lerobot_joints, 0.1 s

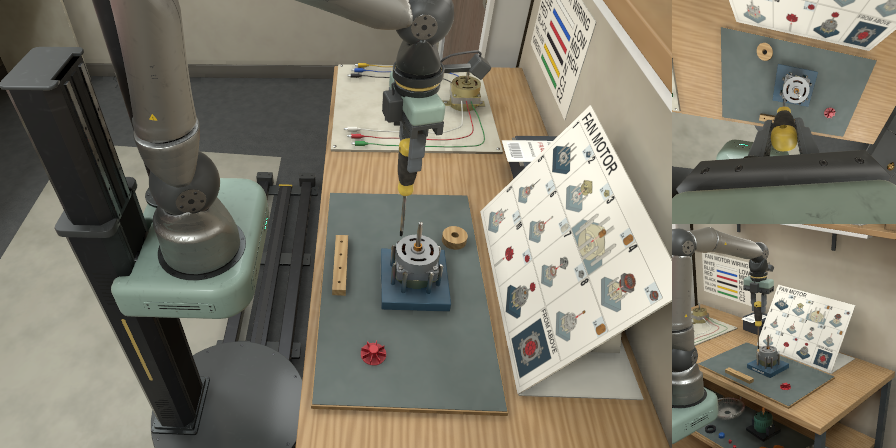R joints -25 -3 -27 111 -1 71 -17, 415 -20 278, 0 0 -100, 27 -96 0, 31. Torso joints 470. Base. Camera 342 -717 802, -5 72 -69, 100 5 -2
{"j1.pos": -24.6, "j2.pos": -2.7, "j3.pos": -26.7, "j4.pos": 111.2, "j5.pos": -1.2, "j6.pos": 70.9, "j7.pos": -17.2, "grip.pos": 28, "t1.pos": 469.8, "forward.pos": 0.0, "left.pos": 0.0, "turn_left.pos": 0.0}

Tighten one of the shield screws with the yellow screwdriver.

{"j1.pos": -24.6, "j2.pos": -2.8, "j3.pos": -26.7, "j4.pos": 111.4, "j5.pos": -1.3, "j6.pos": 70.9, "j7.pos": -17.3, "grip.pos": 20, "t1.pos": 469.9, "forward.pos": 0.0, "left.pos": 0.1, "turn_left.pos": 0.0}
